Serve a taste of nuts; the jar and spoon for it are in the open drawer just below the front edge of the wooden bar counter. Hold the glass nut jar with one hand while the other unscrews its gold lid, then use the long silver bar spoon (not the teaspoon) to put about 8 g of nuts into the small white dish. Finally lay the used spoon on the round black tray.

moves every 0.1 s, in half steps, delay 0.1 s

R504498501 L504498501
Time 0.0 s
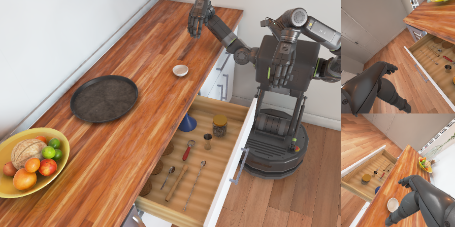C545 R527685577500600500457500410096t515488623i521606624m504606625r487607622l472604602e536698646 L593688486500600500543500590096t515512623i521394624m504394625r487393622l472396602e671681500

R505492504 L505490504e492502497
R506478506499500502500e498484506 L506474506497500501500e486498491
R507458509497500501500e498464512 L507456511e482488491
R507444509497500501500e501448515 L507442509e478476496
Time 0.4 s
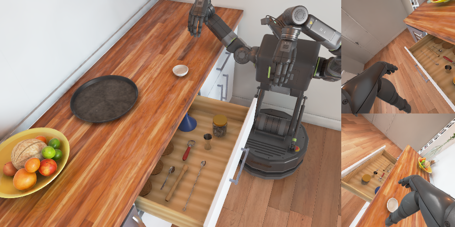C545 R527682577500600500457500410096t515488623i521606624m504606625r487607622l472604602e536696646 L593685486500600499543501590096t515512623i521394624m504394625r487393622l472396602e670681500

R506438508e506436513 L506436506e473472503
R504442501e507438511 L502442501500500500500e477470507
R501450498e504442512 L501452498e485470507
R501454496e502446511 L501458498e487470506
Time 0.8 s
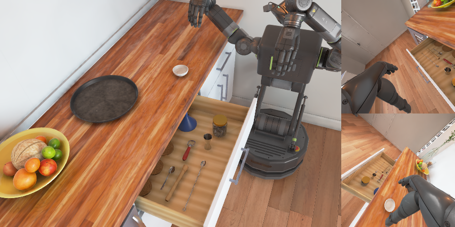C545 R528670579500600499457499410096t515488623i521606624m504606625r487607622l472604602e537685649 L594673487499600499543501590096t515512623i521394624m504394625r487393622l472396602e666675500

R501454498e502448511 L501456498e487470508
R501454496e503446511 L501456498e487470508
R501454496500500500500e503446511 L501458496e487470508
R501460496e501448511 L502464494e489472507
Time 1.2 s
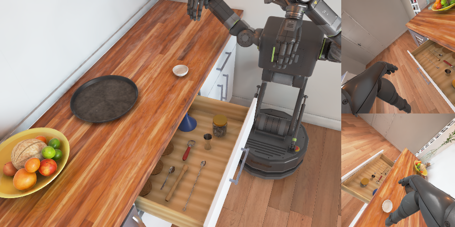C545 R527662578500600499457499410096t515488623i521606624m504606625r487607622l472604602e538673651 L593665487500600499543501590096t515512623i521394624m504394625r487393622l472396602e664669502

R500472494e496458511 L501476492503500499500e495476503
R500488494503500499500e494478504 L500492494
R500498494 L499500496
hold
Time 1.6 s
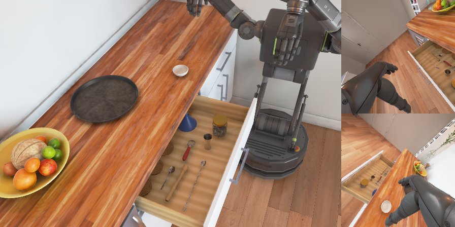C545 R527658577500600500457500410096t515488623i521606624m504606625r487607622l472604602e538665653 L593661486500600500543500590096t515512623i521394624m504394625r487393622l472396602e663664502

hold
hold
hold
R502502494497502503500r500496500l500497502 L508506502504502506500
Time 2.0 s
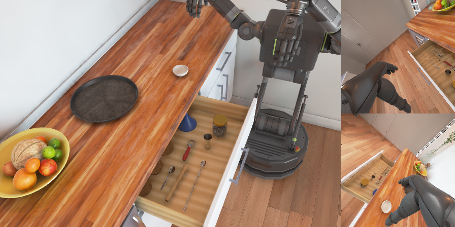C545 R527658577500600500457500410096t515488623i521606624m504606625r487607622l472604602e537665652 L593662485500600500543500590096t515512623i521394624m504394625r487393622l472396602e663665502

R499510483494504504500t500511503i500495502m500497501 L515520501509504511500e530520472
R495526463492508506500t500502501i500498501m500498500r500499500l500499501 L525544495518508523500e561540448
R494536448491512508500t500508502i500496501m500497500r500499500l500499500 L536562493525510531500e591560435
R492546434489516509500t500520503i500489503m500493500 L542578493534512538500e611582431
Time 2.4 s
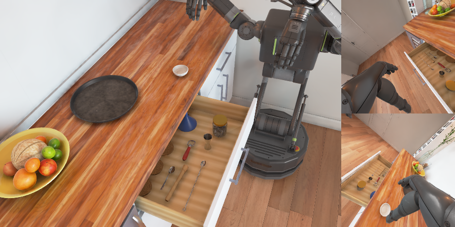C545 R526661572497600496454496411095t515493625i521603625m504604626r487604622l472601604e536666652 L595667486490599508546497589096t515512623i521394624m504394625r487393622l472396602e669669497

R489548429486518510500t500501500i500501500m500501500r500499500 L546586496537514542500e615598437
R488550429486518512500t500492498m500501500 L545590498539516542500e612622448
R487552430486516512500 L543590497539516542500e597638462
R489550431484516511500 L543588497538516544500e591652479
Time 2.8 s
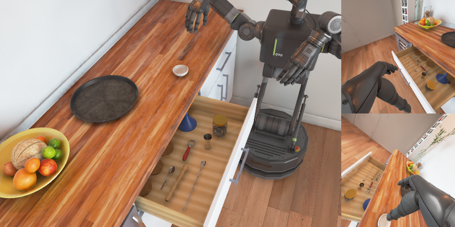C545 R523671558489599489444485418091t515495625i521600626m504603626r488603622l473598606e534668650 L602684486466588533556491582096t515512623i521394624m504394625r487393622l472396602e690688485

R489552429484516511500 L543592497538514544500e594656497
R489550429486518512500 L543592497536514543500e591650517
R489552429486518512500 L543592497537516542500
R489550429486518510500 L543592497537516542500
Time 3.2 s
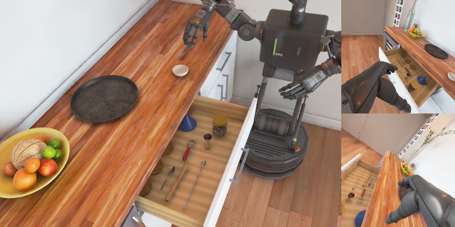C545 R520682543480596481437473427095t515492624i521601626m504603626r488603622l473598606e533665646 L609702486448564557567490573096t515512623i521394624m504394625r487393622l472396602e709718483

R489552429484516510500 L540596499539514542500
R490548434486516510500 L539596498538514544500
R490544440486514510500 L536596499536514543500
R493532458489510507500 L534588499533514540500
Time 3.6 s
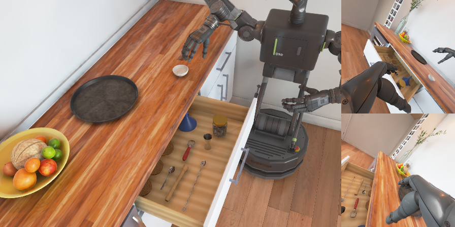C545 R517692529471592475432462438095t515492624i521601626m504603626r488603622l473598606e534658637 L617719486440530574577494564096t515512623i521394624m504394625r487393622l472396602e723743494

R496520473492506504500 L532582500531512535500
R497508489 L523560501523510526500
R501500498497502501500 L515538505515506518500
L507516504
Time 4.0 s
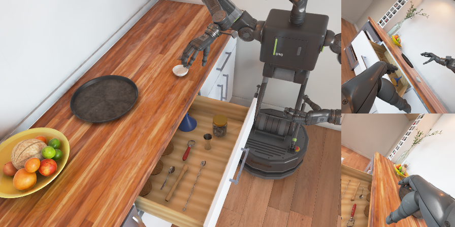C545 R516696524468591473430458442095t515492624i521601626m504603626r488603622l473598606e534655630 L622732486442503582582500558096t515512623i521394624m504394625r487393622l472396602e724761508

hold
hold
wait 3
R501496504 L501496503
hold
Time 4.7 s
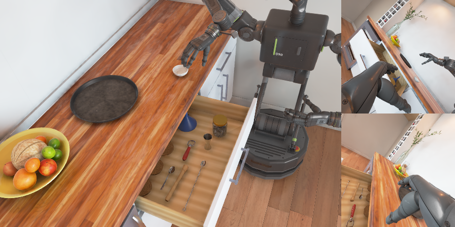C545 R516696524467590472430457442095t515492624i521601626m504603626r488603622l473598606e534655630 L623734486443500582582501557096t515512623i521394624m504394625r487393622l472396602e724764510

R501496503 L499496502
hold
hold
hold
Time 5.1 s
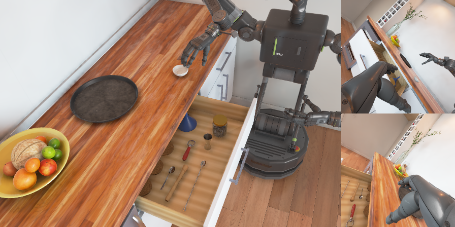C545 R516696524467590472430457442095t515492624i521601626m504603626r488603622l473598606e534655630 L622733486443500582582501557096t515512623i521394624m504394625r487393622l472396602e724764509

hold
R501500503497502495500
R503504505492504485500e497508510
R504510508485506474500e496512520
R505514510480508464500e495518528
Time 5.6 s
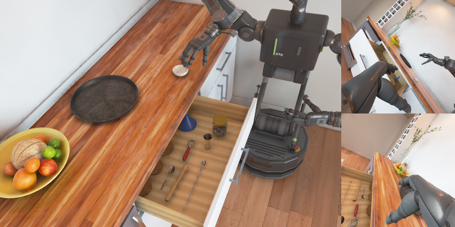C545 R516697524473591470427460445095t515492624i521601626m504603626r488603622l473598606e534656630 L623733486443500582582501557096t515512623i521394624m504394625r487393622l472396602e724764509

R509516511474510451500e493522534
R514516509467512439500e489530539
R519512506460516428500e488534542
R522508503454520416500e487542546
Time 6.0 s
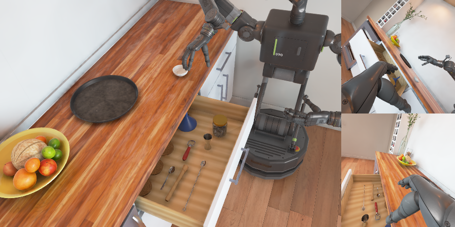C545 R519700525502588453412479457095t515492624i521601626m504603626r488603622l473598606e533660637 L623733486443500582582501557096t515512623i521394624m504394625r487393622l472396602e724764509

R527498500449522404500e486550548
R528486497445524392500e483560547
R525472494441526380500e482568542
R520460492440526369500e479574537
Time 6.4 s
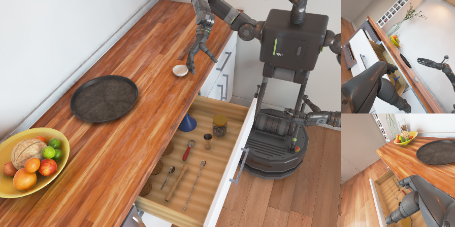C545 R526698524541549424409530470095t515492624i521601626m504603626r488603622l473598606e530670646 L622733486443500582582501557096t515512623i521394624m504394625r487393622l472396602e724764509

R509450492441526359500e476580528 L502498501
R494442492441524346500e473586518
R480444491443522338500e472590510
R465452491446516331500e470592494
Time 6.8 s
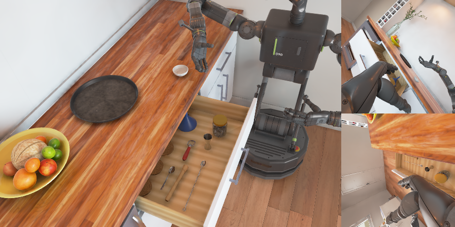C545 R526685522536470411465583457095t515492624i521601626m504603626r488603622l473598606e525685652 L623733487443500582582501557096t515512623i521394624m504394625r487393622l472396602e724764509

R454466487450510324500
R448490479457506322500
R449516469463500317500
R460542455471496320500
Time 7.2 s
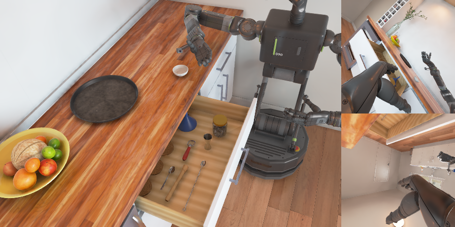C545 R514679519466440428553551432095t515492624i521601626m504603626r488602622l473598606e519702648 L622733487443500582582501557096t515512623i521394624m504394625r487393622l472396602e724764509

R478564444476496322500e469558429
R500586435486496329500e473542422
R527598429494498338500e475526414
R550608432504502348500e481512412
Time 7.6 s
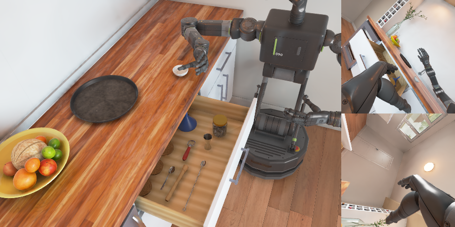C545 R508695508427502431563461432095t515492624i521601626m504603626r488602622l473598606e514713635 L622733486443500582582501557096t515512623i521394624m504394625r487393622l472396602e724764509

R569612438512508359500e483500410
R583610453519514372500e489488412
R588608468527522387500e491478417
R588598487532528403500e499468420
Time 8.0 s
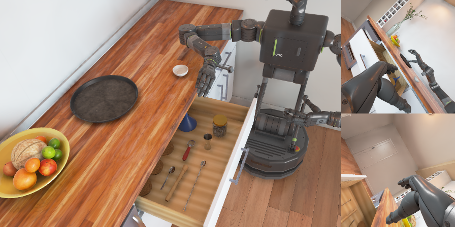C545 R523720496457566439504434425095t515492624i521601626m504603626r488602622l473598606e510714618 L622733486443500582582501557096t515512623i521394624m504394625r487393622l472396602e724764509

R583590504537532419500e504458423
R572582519539538433500e505454432
R557570531538542447500e510450438
R544556540536542461500e510454449
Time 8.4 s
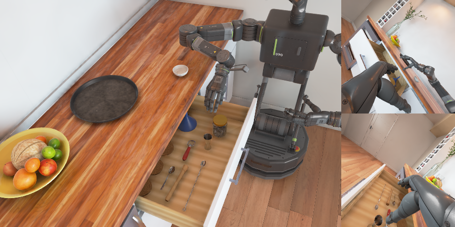C545 R539739498489593465456464418095t515492624i521601626m504603626r488602622l473598606e511707603 L623733486443500582582501557096t515512623i521394624m504394625r487393622l472396602e724764510

R534544545534540473500e512452456
R522538547532540481500e512456462
R513524544527536490500e516456465
R507518542521532494500e513466475
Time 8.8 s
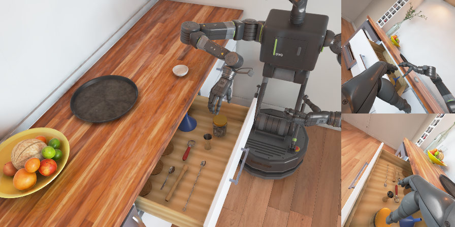C545 R546749508500599488430491429095t515492624i521601626m504603626r488603622l473598606e513698594 L623733486443500582582501557096t515512623i521394624m504394625r487393622l472396602e724764509

R503512537517526499500e511470478
R501506530513520500500e507480484
R500502519508514501500e508484490
R501500511
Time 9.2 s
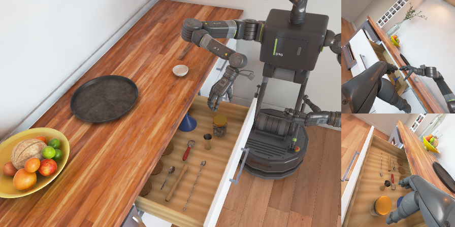C545 R546751515500600498419499442095t515492624i521601626m504603626r488603622l473598606e515692590 L623733486443500582582501557096t515512623i521394624m504394625r487393622l472396602e724764510

R501498504502502501500
hold
hold
R502506501500504500500t500498499i500502499m500501499r500502500l499505498
R502518501500508500500
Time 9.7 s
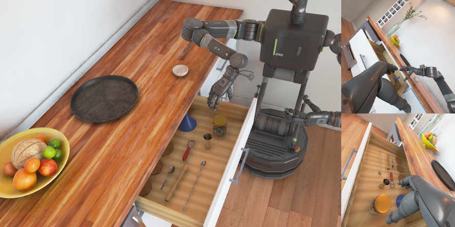C545 R546751516500600500418500443095t515492624i521601626m504603626r488603622l473598606e515691590 L623733486443500582582501557096t515512623i521394624m504394625r487393622l472396602e724764509

R499536502500516500500t500499500m500501500
R499550502500522500500i500504499
R501564503500528500500
R501568503500530500500e509526459
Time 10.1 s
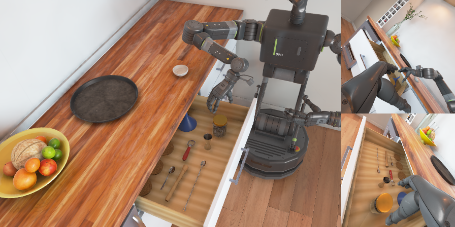C545 R546758516500600500413500451096t515490624i521600626m504604625r487604622l472602603e516693586 L623733486443500582582501557096t515512623i521394624m504394625r487393622l472396602e724764509

R499568502500530500500e511526459
R499564502500526500500
R501556503500520500500
R501550503500512500500
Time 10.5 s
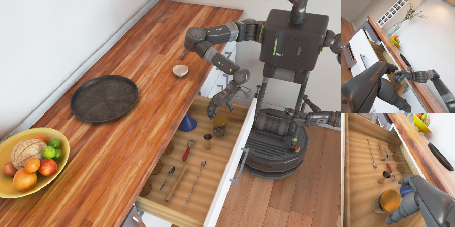C545 R546771515500600500405500469096t515490624i521603625m504604625r487604622l472603603e518699578 L623733486443500582582501557096t515512623i521394624m504394625r487393622l472396602e724764509

R499538502
R499532502
R501522503
R502514501
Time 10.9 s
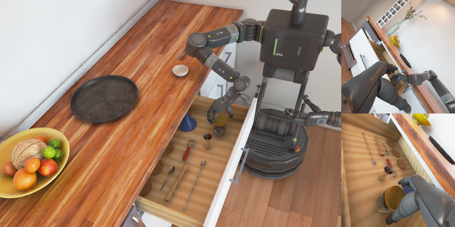C545 R546780516500600500403500475096t515490624i521603625m504604625r487604622l472603603e519704575 L623733486443500582582501557096t515512623i521394624m504394625r487393622l472396602e724764510

hold
hold
hold
Rt500506501i500496501m500495500r500495500l501499501
hold
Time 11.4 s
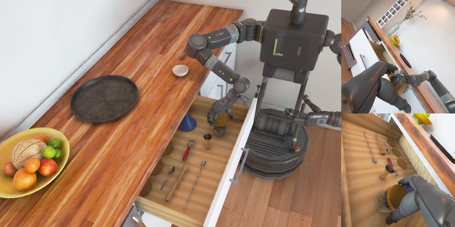C545 R546782516500600500403500474096t515490624i521603625m504604625r487604622l472603603e519706574 L623733486443500582582501557096t515512623i521394624m504394625r487393622l472396602e724764510

Rt500505500i500496500m500495500r500495500l500497501
Rt500503500i500497500m500495500r500495500l500496502
Rt500503500i500497500m500495500r500495500l500495502
Rt500504500i500497500m500495500r500495500l500495502
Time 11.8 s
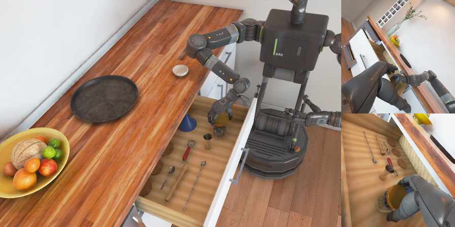C545 R546782516500600500403500474085t515497625i521598626m504597625r488598622l473597606e519705574 L623733486443500582582501557096t515512623i521394624m504394625r487393622l472396602e724764510

Ri500497500m500495500r500495500l500495502
Rt500503500i500497500m500501500r500495500l499494501
Rt500503500i500497500m500501500r500495500l499496500
Rt500503500i500502500r500495500l500498500
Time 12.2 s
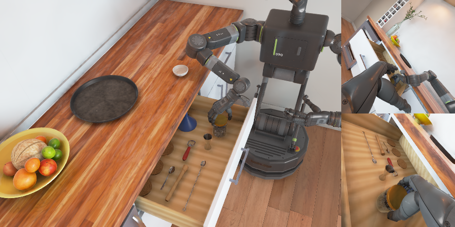C545 R546782516500600500403500474077t515502625i521594626m504594625r488591622l473588609e519705575 L623733486443500582582501557096t515512623i521394624m504394625r487393622l472396602e724764510

Rt500503500r500495500l500501499
Rt500503500r500495500l499503498
Rt500503500i500502500r500501500l499503498
Rt500503500r500501500l499508498
Rt500503500
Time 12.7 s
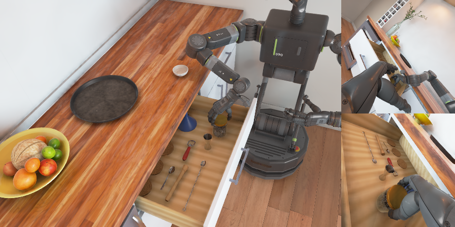C545 R546782516500600500403500474075t515506625i521597626m504595625r487588622l473583611e519705575 L623733486443500582582501557096t515512623i521394624m504394625r487393622l472396602e724764510

Rt500503500i500501500
Rt500503500
Rt500503500i500501500
Rt501517498i500491501m500495500r500504500l500503499
Rt502536493i499480502m500489500
Rt504549485i499473501m500484499
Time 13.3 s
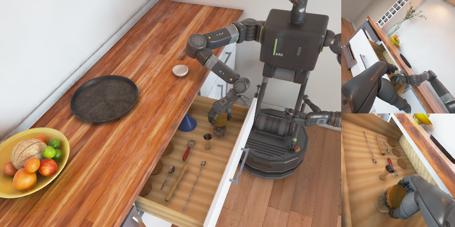C545 R546782516500600500403500474070t515510625i521596626m504595625r487589622l472591609e519705574 L623733486443500582582501557096t515512623i521394624m504394625r487393622l472396602e724764510

Rm500483499r500496500
Rt504548483i499472499m501480498r500493500l500497501
Ri499471498r500493500
Rr501494500l500496501
Rt504549482m501480498r501494500l500499501
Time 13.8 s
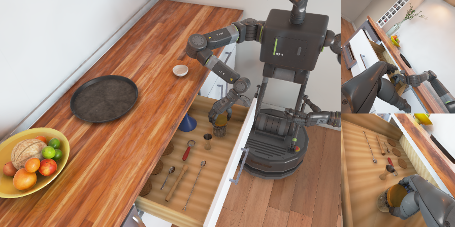C545 R546782516500600500403501474066t516513625i521593626m503594625r487588622l472590609e519706574 L623733486443500582582501557096t515512623i521394624m504394625r487393622l472396602e724764510

hold
hold
R497492501
R497486501
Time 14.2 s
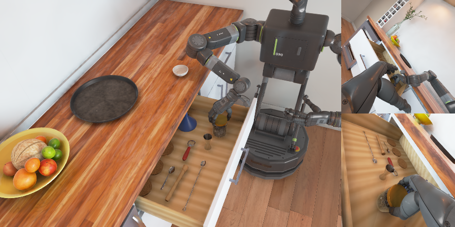C545 R546782516501600500403501474066t516513625i521593626m503594625r487588622l473587610e519706574 L623733486443500582582501557096t515512623i521394624m504394625r487393622l472396602e724764510

R497472501
R500454500e501472504
R502432501e499460510
R502410501t502549482r500496500l500501500e500458513
